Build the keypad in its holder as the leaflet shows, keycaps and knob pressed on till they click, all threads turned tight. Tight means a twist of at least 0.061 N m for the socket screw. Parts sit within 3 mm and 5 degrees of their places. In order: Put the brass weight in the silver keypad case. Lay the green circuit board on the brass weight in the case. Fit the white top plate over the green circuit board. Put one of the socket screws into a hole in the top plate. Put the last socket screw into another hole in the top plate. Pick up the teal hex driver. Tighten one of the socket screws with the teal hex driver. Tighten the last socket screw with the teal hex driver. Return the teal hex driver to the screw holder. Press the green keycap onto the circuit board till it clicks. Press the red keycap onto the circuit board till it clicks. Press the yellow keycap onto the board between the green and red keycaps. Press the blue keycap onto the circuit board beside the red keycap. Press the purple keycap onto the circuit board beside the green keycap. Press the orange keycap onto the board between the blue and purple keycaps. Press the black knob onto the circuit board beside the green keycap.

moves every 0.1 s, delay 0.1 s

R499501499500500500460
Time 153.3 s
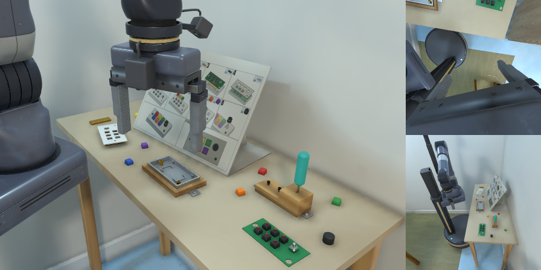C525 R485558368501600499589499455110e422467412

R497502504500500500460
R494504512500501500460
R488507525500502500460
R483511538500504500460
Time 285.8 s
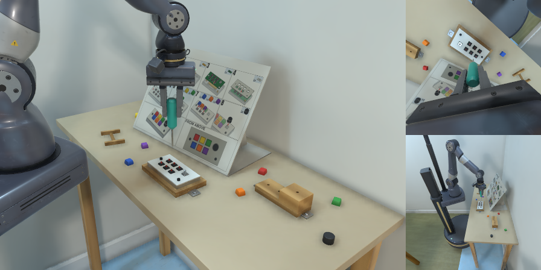C525 R485586459500600501400500493024e428468436

R539497478500454499500
R539498477500455499500
R539498477500455500500
R539498478500454500500
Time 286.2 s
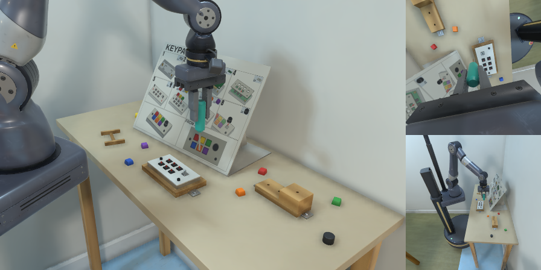C525 R502584449500600500427500432024e438472434

R539498478500454499500
R539498477501454499500
R539498477501455499500
R539498478500455499500
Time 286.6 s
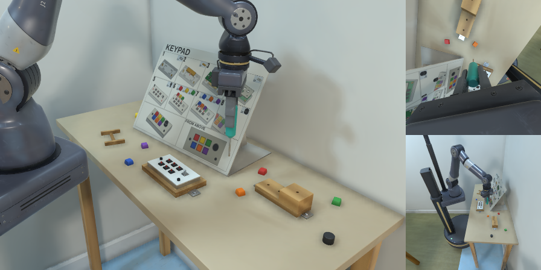C525 R520583440500600501487501401024e450478431

R539498478500454499500
R539498478500455500500
R538499478500455500500
R537503479500455499500
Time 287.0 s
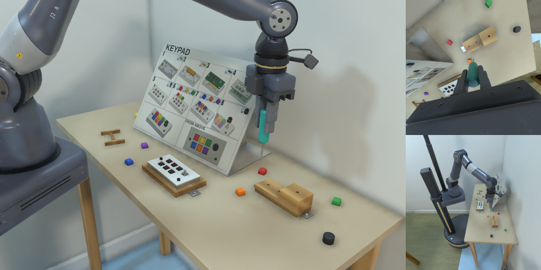C525 R537582430500600501552501415024e461486427

R535508479500458499500
R529517483500467499500
R520523488501476499500
R509521494500487499500
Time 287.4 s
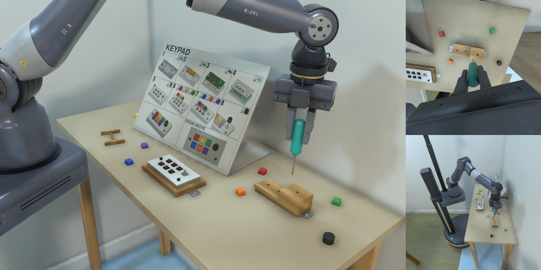C525 R552585422500600500591500459024e473498424

R503515498500495499500
R499507500
R498502499500500500500
hold
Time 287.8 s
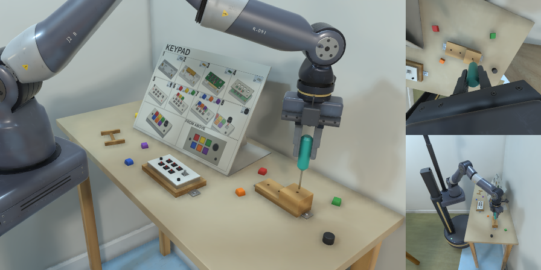C525 R555592421500600500596500470024e476503423

hold
hold
hold
R499499500
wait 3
